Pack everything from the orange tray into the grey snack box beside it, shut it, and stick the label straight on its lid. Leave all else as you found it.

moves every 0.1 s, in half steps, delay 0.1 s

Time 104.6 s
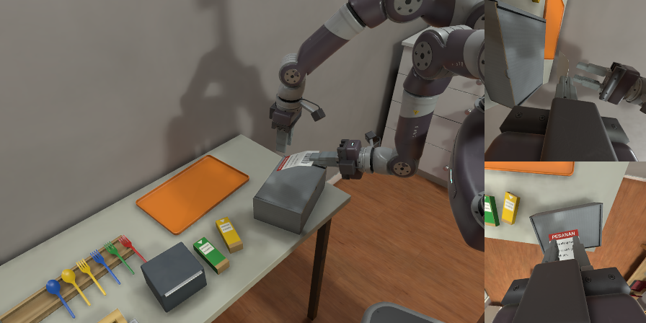C538 R526646455494600503547500588030e584545445 L544647445415526546477403512000e595563413

hold
hold
L491522505
R501502498 L486548515500502500500
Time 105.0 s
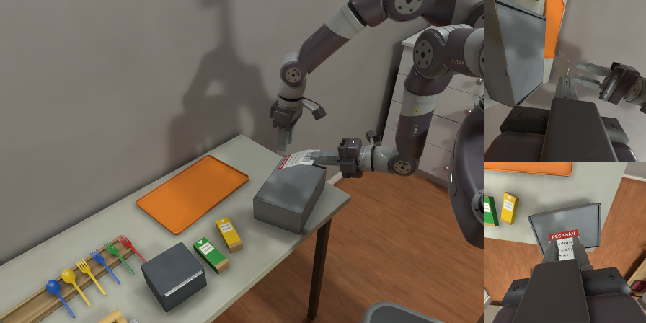C538 R526646455494600503547500588030e584545445 L544647446415526545477403513000e595563413

R499526502 L481562520
R496554507 L482564518502502499500
R494576508 L490558509
R494582506 L500548500500502500500
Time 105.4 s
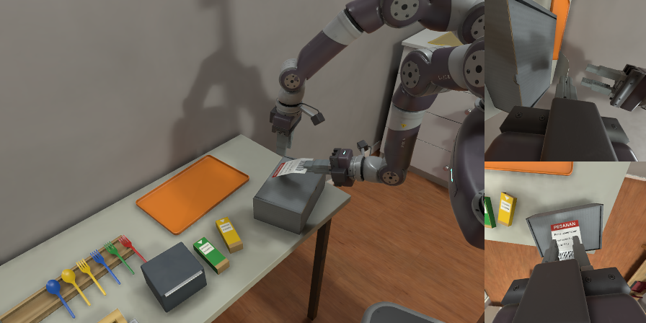C538 R525654456494600503547500588030e580553446 L540661450415526546477403512000e591579415

R497576503 L505540496
R499564502501502502500 L509536495
R501554502 L509532495
R500546500 L507528496
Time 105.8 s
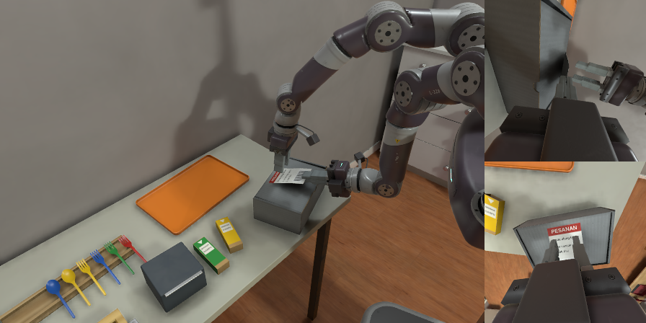C538 R525669457494600503547500588030e577565447 L541669450415526547478403513000e592587416

R499530498 L505516496
R501516498 L503504497
R501510498
R502510499
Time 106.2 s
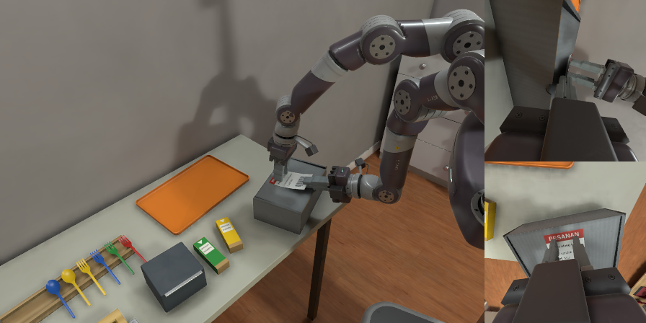C538 R524676457494600503548500588030e576569447 L541673449416526547478403513000e592589416

hold
hold
hold
R502504499 L501496498500500500514
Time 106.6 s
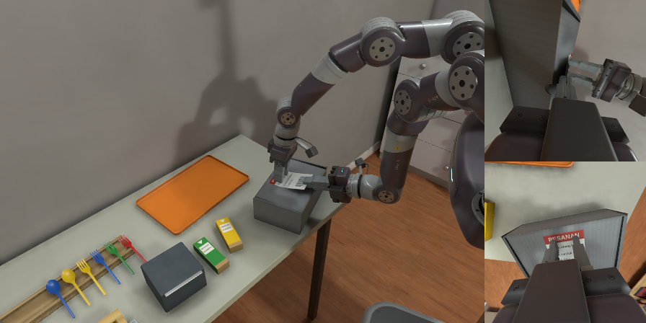C538 R525676457494600503548500588030e576570447 L541672449416526547477403512000e592589416

L501492498
R502506499 L505490496
L509490495
L518490490
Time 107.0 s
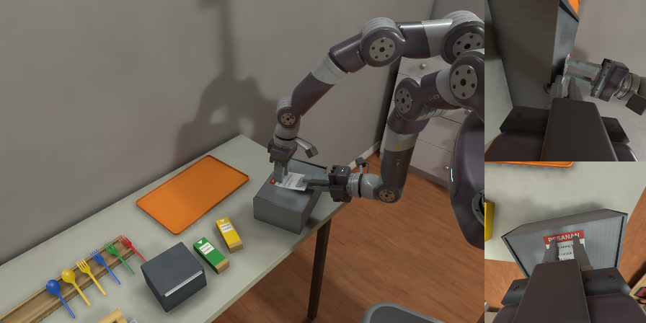C538 R525676457494600503548500588030e576570447 L542671449416526547477403513014e593587416

L524490484
L529486479
L525478471500500500509
L503468455
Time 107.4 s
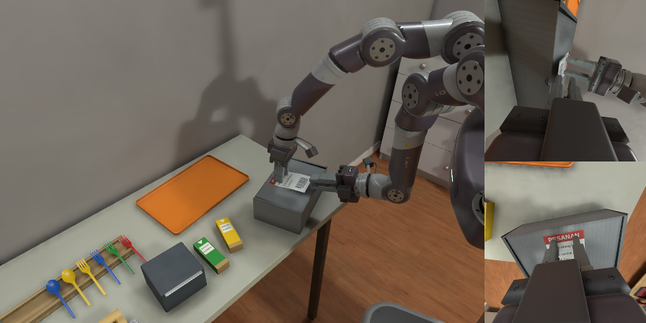C538 R525676457494600503548500588030e576570447 L547669445416526547477403513017e597584415

R502502499 L478460442500500500517
R501490498 L461456433
R507480496 L452456427501498502535
R534482481 L448458426
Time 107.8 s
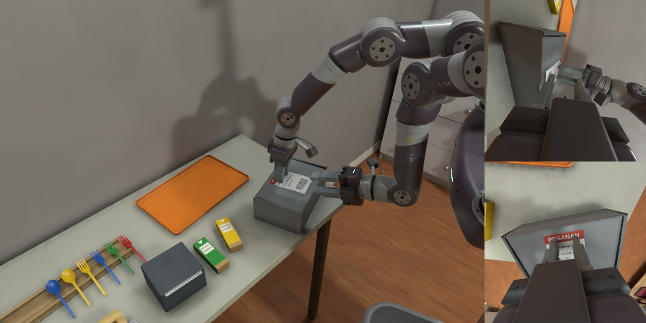C538 R524676457494600503548500588030e576569447 L543662435416527547477404513040e591578412

R559494467 L448460426501498502523
R548512473 L455468436
R521524487 L466478450
R506520498 L480488475
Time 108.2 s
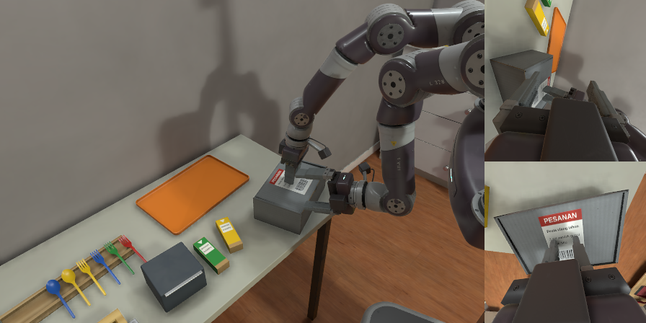C538 R533675453493600504547500588030e578562445 L532654420416526547477403513094e576571402

L494494494500500500500
L500498500
hold
hold
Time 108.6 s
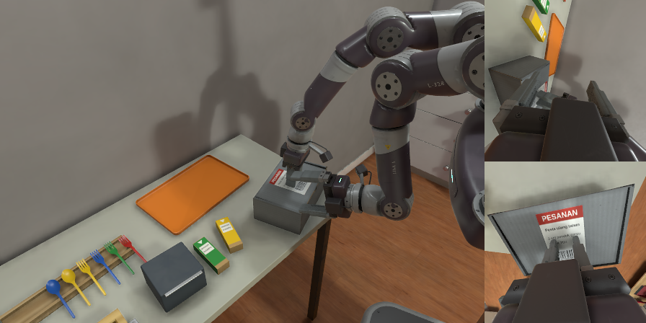C538 R533677452494600503547500588030e578564445 L530652417416526547477403513094e572570399

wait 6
R501504502
R502492499
R508480498
R533480484
R557494468
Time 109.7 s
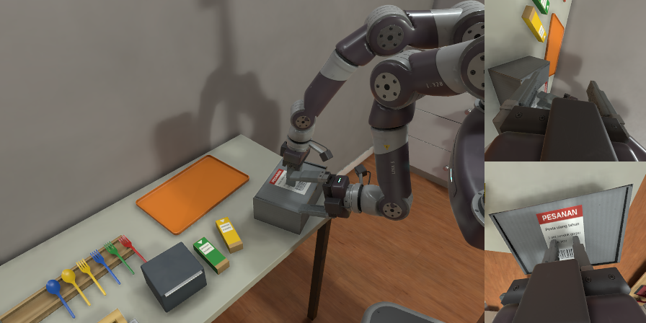C538 R534675452494600503547500588030e579562445 L529653417416526547477403513094e572570399

R546512473
R519524488
R504520499
hold
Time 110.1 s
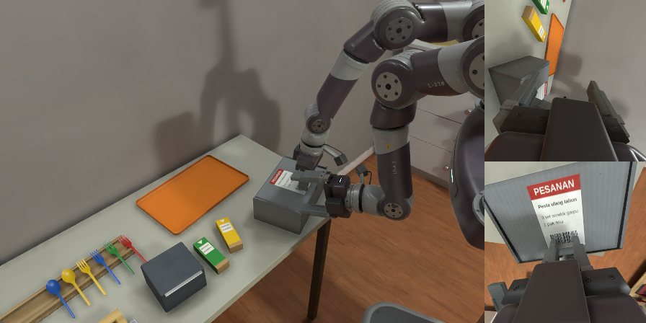C538 R542677448494600503547500588030e580559442 L530652417415526547477403513094e572570399

hold
hold
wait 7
L501500502
hold
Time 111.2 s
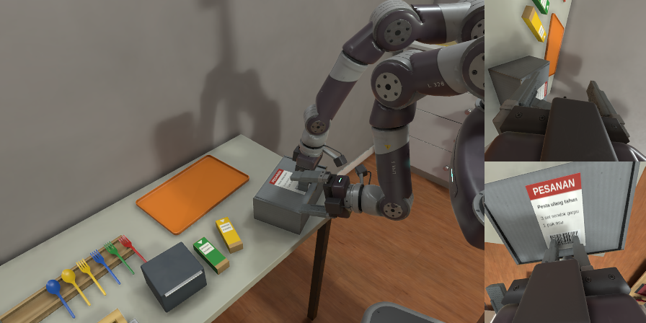C538 R542677448494600503547500588030e580559442 L530652417415526547477403513094e572570399

hold
hold
R501482502
R499454502501500502520
R491424505
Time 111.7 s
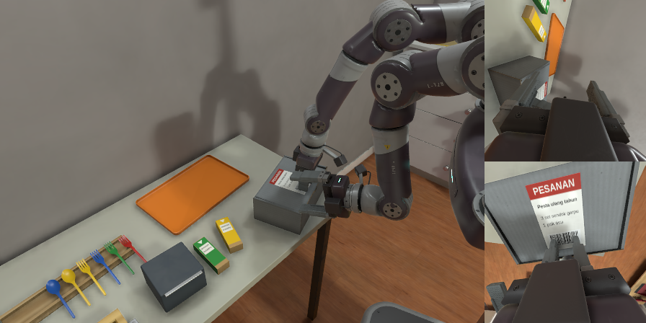C538 R542675448494600503547500588031e581556442 L529653417416526547477403513094e572570399

R484410509500500500533
R477408513
R474412516500500500516
R475426514
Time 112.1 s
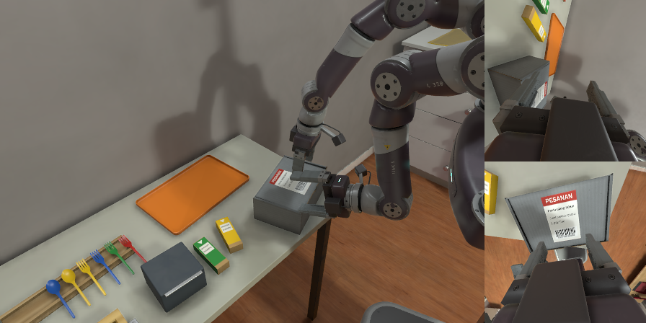C538 R538657450493600503547500588091e586544443 L530652417415526547477403513094e572570399

R480446510
R489470505
hold
hold
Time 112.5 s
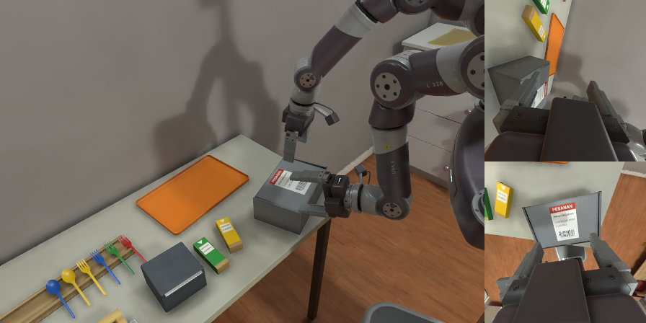C538 R534647452493600503547500588093e587541443 L529653417416526547477403513094e572570399

hold
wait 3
R501498498
hold
hold
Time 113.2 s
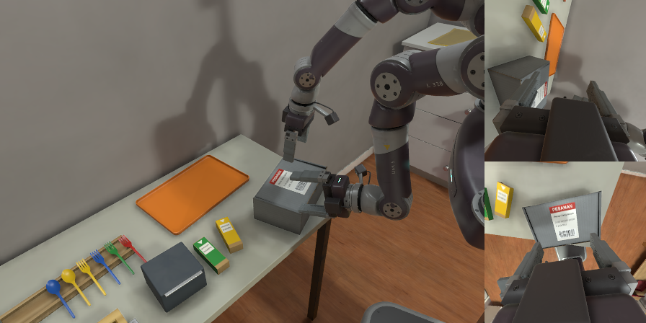C538 R534647452493600503547500588093e587541443 L529653417416526547477403513094e572570399

hold
hold
hold
hold
